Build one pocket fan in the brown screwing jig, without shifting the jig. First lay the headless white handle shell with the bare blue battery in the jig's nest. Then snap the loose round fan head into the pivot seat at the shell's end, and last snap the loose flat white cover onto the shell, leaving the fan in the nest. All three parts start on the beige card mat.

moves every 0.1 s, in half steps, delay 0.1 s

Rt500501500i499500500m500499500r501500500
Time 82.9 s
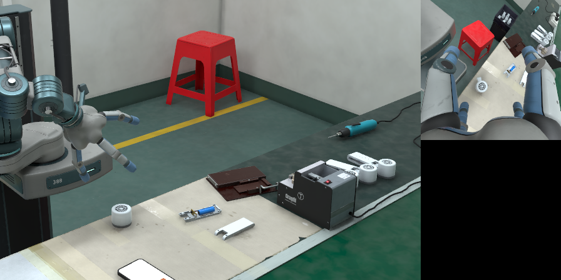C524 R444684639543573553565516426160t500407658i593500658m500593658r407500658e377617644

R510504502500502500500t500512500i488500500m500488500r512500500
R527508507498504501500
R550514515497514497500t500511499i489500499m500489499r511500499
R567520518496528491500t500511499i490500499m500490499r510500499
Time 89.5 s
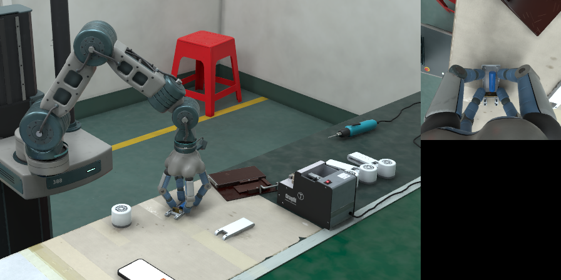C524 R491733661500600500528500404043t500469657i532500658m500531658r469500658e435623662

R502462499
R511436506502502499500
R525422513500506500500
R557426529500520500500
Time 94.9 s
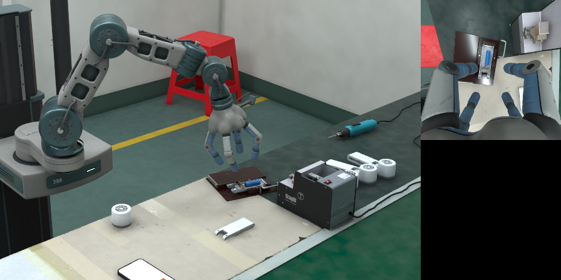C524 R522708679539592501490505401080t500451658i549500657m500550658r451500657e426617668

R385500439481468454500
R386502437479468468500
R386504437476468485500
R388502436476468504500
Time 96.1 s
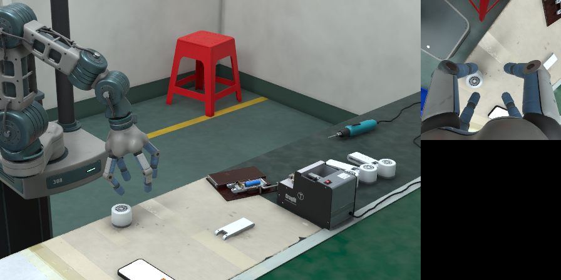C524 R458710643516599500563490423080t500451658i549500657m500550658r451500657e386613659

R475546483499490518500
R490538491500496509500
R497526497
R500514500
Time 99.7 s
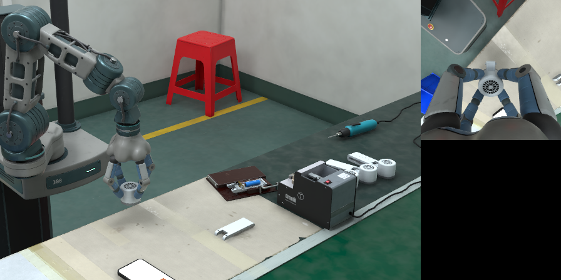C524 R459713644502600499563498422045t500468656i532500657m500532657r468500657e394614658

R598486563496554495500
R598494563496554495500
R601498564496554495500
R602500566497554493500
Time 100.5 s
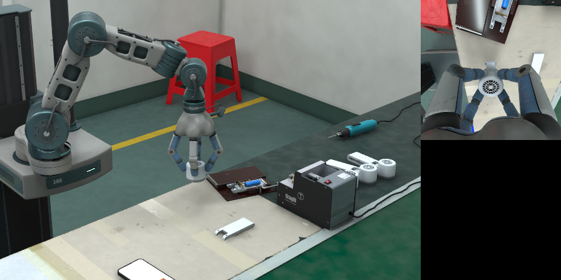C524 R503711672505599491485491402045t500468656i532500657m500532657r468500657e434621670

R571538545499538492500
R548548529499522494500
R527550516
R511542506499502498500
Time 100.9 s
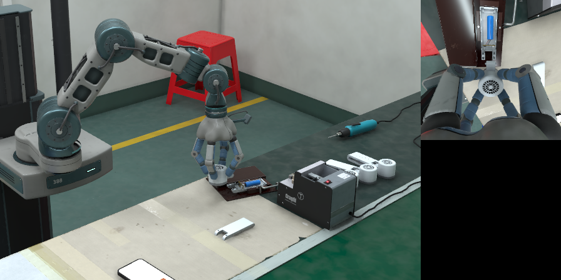C524 R515720680506599489466492406045t500468656i532500657m500532657r468500657e446626676

R503532501
R500520500
R500510500
hold
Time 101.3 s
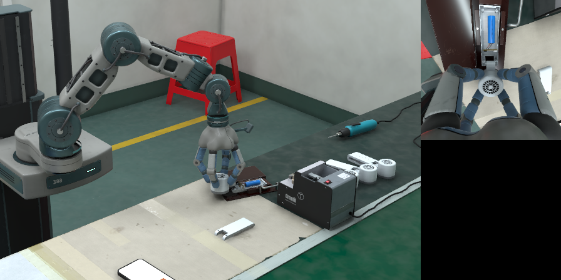C524 R515725680506599488466491406045t500468656i532500657m500532657r468500657e448628677

hold
R499500498
hold
hold
hold
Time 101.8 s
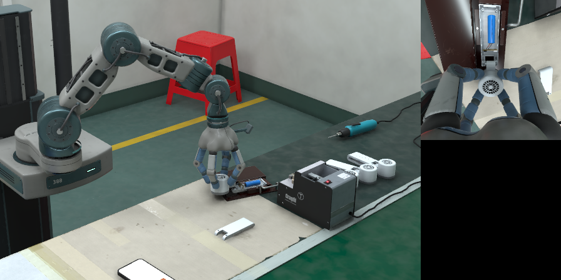C524 R515726680506599489466491406045t500468656i532500657m500532657r468500657e448628676

R499502503
R499504503503500501500
R499504503
R499504498
R500504500
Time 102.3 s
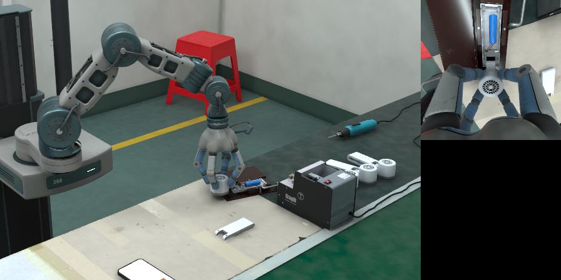C524 R515727680506599490466492406045t500468656i532500657m500532657r468500657e448628676

R500504500
hold
hold
R498500501
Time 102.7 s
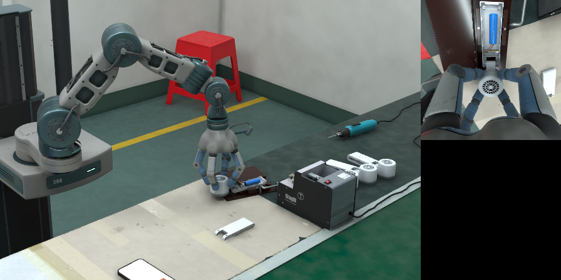C524 R515727680506599490466492406045t500468656i532500657m500532657r468500657e449628676

hold
R500500500503500501500
R501502497505500502500
R503502497509500505500t500521491m499465482r534501482
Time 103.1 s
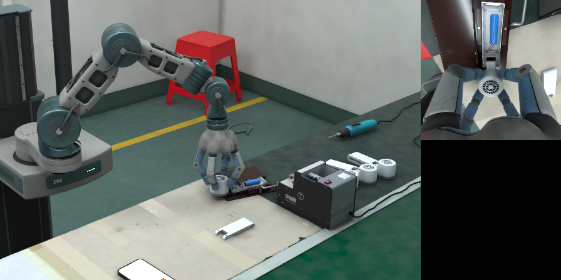C524 R515727680505600492466494406045t500468656i532500657m500532657r468500657e449628675

R502502495511500506500m499465482r534501482
R502502495511500506500m499465482r534501482
R502502495511500504500i466501482m499465482r534501482
R501502497506500504500m499465482r534501482
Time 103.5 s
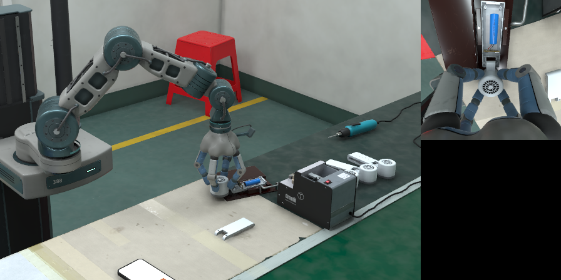C524 R515727680502600499466500406045t500468656i532500657m500532657r468500657e450630672

Ri466501481m499465481r534501482
Ri466501481m499465481r534501482
Rm499465482r534501482
Ri466501482m498465482r534501482
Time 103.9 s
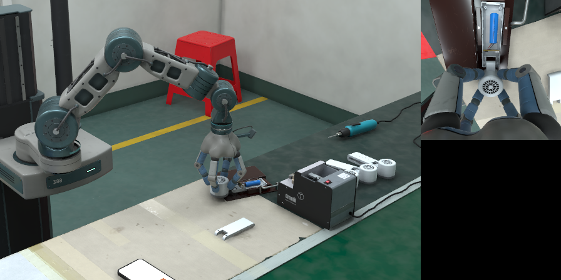C524 R515728680501600500466500406045t500468656i532500657m500532657r468500657e451630672

Ri466501482m498465482r534501482
R500500500t500516493i474501487m499473487r527501487
Rt500506498i491500497m500490497r509500497
Rt500499500i501500500m500501500r499500500
Rt500497500i503500500m500503500r497500500
Rt500496500i504500500m500504500r496500500
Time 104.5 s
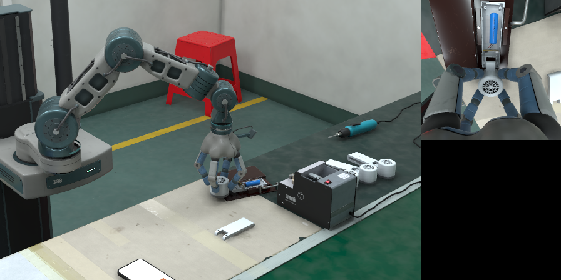C524 R515728680501600500466500406049t500466657i534500657m500534657r465500657e451630672

hold
Ri503500500m500503500r497500500
Rt500498500i503500500m500503500
R500498500t500498501r498500500
R500486500
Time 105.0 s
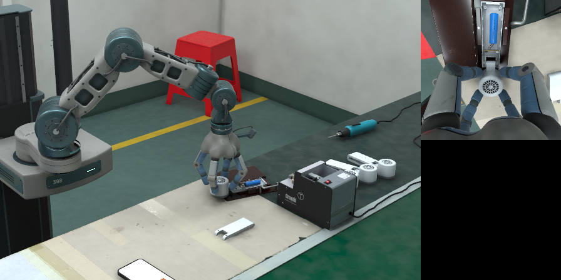C524 R515728680501600500466500406058t500462657i538500657m500539657r462500657e451630672

R502470499t500504500i495500500m500494500r505500500
R507458501t500512500i489500500m500488500r511500500
R514454507500502500500t500512500i489500500m500488500r511500500
R529466516t500511500i489500500m500488500r511500500
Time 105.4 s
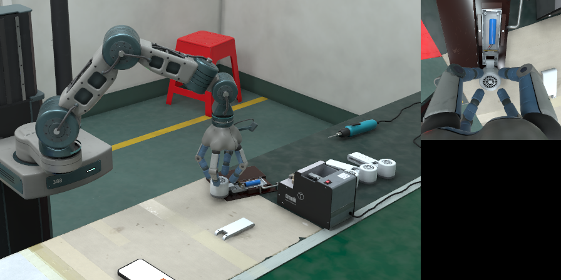C524 R517720680501600500466501406040t500471657i530500657m500530658r470500657e449628672

R542484521500502500500t500511500i489500500m500488500r511500500
R547502523501504502500t500505500i490500500m500495500r510500500
R544514520t500505500i495500500m500495500r505500500
R528528514t500501500i499500500r501500500
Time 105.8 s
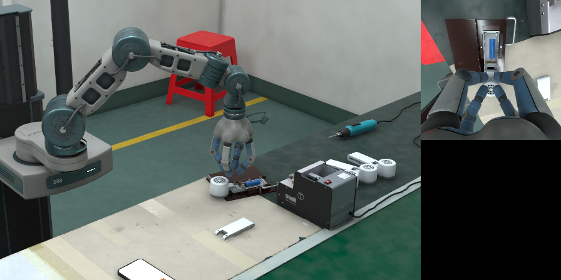C524 R526719684500600501464501407022t500480657i520500657m500521658r480500657e458632676

R514538507t500506497i494500496m500490496r507500496
R505534502t500501500i499500500m500499500r501500500
R502524499t500505498i493500497m500493497r507500497
R500512500t500507497i488500495m500489494r512500495
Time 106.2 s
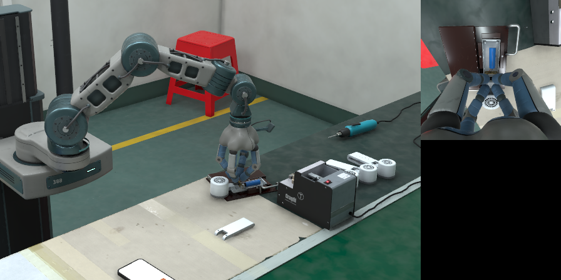C524 R528726685500600501464501407013t500483656i517500656m500515656r484500656e461635677

Rt500511494i483500491m500484491r516500491
Rt500496502i505500503m500506503r495500503
hold
Rt500497502i503500502m500502502r497500502
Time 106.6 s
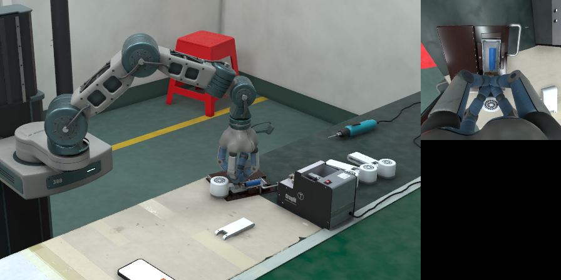C524 R528726685500600501464501407011t500485656i514500656m500514656r486500656e461635677

Rt500498501i503500501m500502501r497500501
Rt500505498i492500496m500491496r508500496
Rt500510495i484500491m500484491r517500491
R500504500t500513493i480500488m500480488r520500488
R500508500t500495502i506500503m500505502r494500503
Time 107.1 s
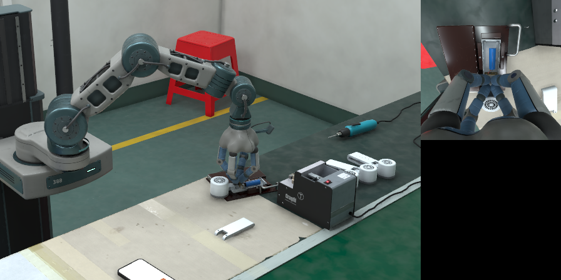C524 R528726685500600501464501407003t500488655i510500654m500510654r490500654e461635677

R500510500t500497502i503500502m500502501r497500502
R500512500i503500502
R500514500t500502500i497500499m500496499r503500499
R497518499t500507497i490500495m500490495r510500495e501510497
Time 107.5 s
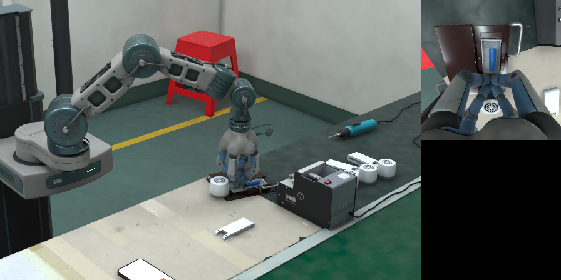C524 R528728685500600501464501407007t500486656i514500656m500512655r487500655e462636677

R497522499m500490495e501512497
R498526496t500503499i494500497m500493497r506500497
R496528495t500501500i495500498
R496530495m500494497
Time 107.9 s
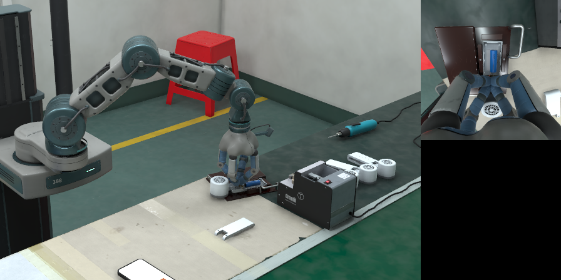C524 R528729686502600501464502407002t500489654i511500654m500511655r489500655e461636676

R496532495
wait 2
R496534495t500502499i494500497m500493496r507500496
R496536495
R496536495m500492495
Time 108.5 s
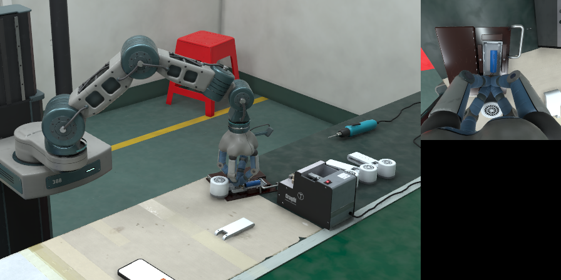C524 R528729686503600501464502407002t500489653i510500653m500510655r489500655e461636676

Rt500505498i490500495m500488493r511500493
Rt500508497i485500492m500483490r516500490
Rt500510496i483500491m500481488r518500489
Rt500510496i482500490m500480487r519500488
R496536495
R496538495m500481488r518500489
Rt500508496i484500491m500482488r517500489
Ri485500492m500483489r516500490
Rt500508497m500483490
Rm500483489
Rt500509496i484500491m500482488r517500489
R496540495m500482489
R496542495t500508497i485500492r516500490
Rm500483489
hold
